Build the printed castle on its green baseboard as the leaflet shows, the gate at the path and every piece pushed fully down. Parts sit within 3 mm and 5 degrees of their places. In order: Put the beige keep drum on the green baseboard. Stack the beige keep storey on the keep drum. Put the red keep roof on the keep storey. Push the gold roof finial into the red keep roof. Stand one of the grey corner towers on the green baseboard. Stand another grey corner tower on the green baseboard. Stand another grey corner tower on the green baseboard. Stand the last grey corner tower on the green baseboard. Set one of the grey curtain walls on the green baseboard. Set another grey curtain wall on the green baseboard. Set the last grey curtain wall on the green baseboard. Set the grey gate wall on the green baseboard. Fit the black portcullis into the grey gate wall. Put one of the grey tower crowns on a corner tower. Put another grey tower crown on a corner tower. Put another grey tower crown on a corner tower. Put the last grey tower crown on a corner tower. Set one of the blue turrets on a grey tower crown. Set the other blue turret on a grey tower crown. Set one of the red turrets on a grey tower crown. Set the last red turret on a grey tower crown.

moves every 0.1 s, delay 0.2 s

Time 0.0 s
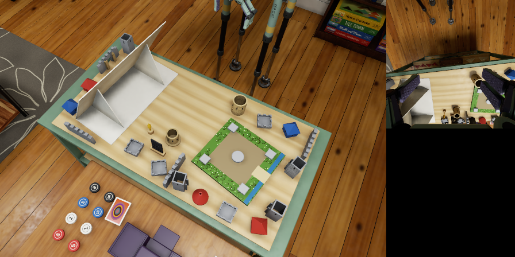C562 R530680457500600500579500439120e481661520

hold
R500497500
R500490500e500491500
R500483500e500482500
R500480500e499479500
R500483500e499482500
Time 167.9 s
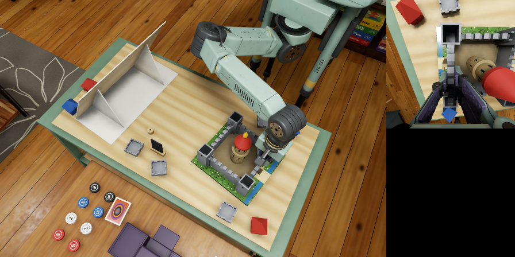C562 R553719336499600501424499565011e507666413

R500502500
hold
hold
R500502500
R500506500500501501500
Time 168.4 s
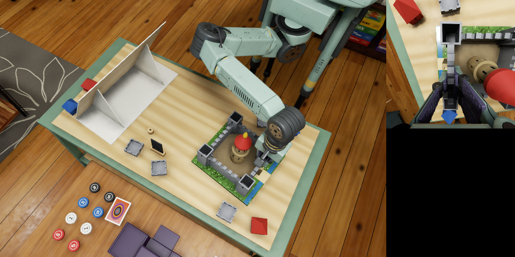C562 R553720336499600501424499565011e507667413

R500511500
R500515500500500500500
R500518500
R500518500
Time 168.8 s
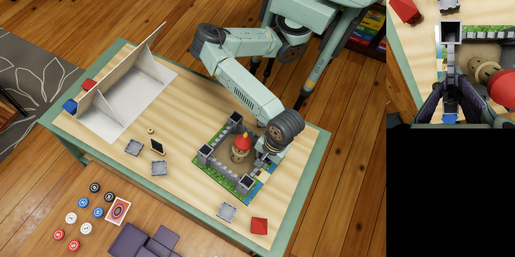C562 R553724336498600501424498565011e507668413

R500515500
R500512500
R500508500
R500506500
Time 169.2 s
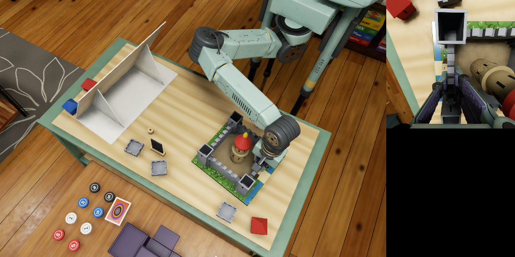C562 R553731336498600501424498565011e506671412

R500504500
R500503500
hold
hold
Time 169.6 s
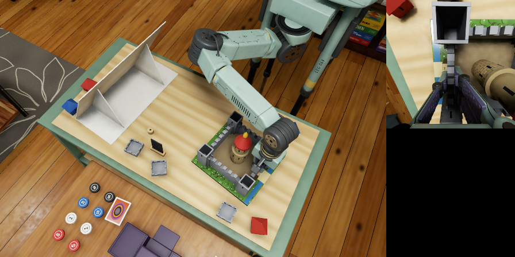C562 R553733336498600501424498565011e505672412

R500500500
hold
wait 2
R500500500500500500514
hold
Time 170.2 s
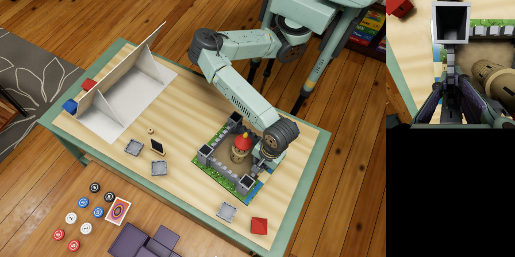C562 R553733336498600501424498565011e505672412

hold
hold
hold
hold
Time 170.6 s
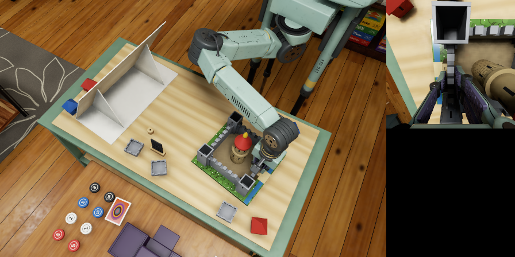C562 R553733336498600501424498565025e505672412

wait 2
R500494500
R500485500
R499472500
R496463498500502500500
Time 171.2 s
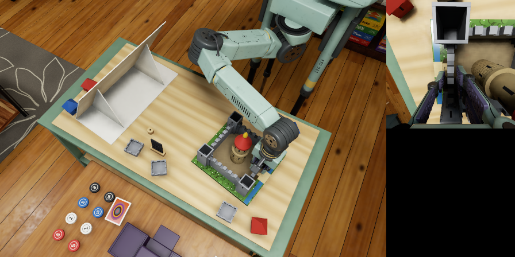C562 R553731336498600501424498565025e506670413

R487465493499506500500
R477473488500511500500
R466485485500515500500
R459495484500518500500
